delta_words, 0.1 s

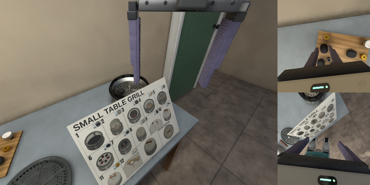R 66 134 211, 0 100 0, 99 0 -10, 128. L -785 495 177, -18 96 21, 76 0 65, 46. Base. Camera 552, 0 63 77, 100 0 0

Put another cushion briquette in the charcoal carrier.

R right 0 L down 22 tipaway 0 B500500500
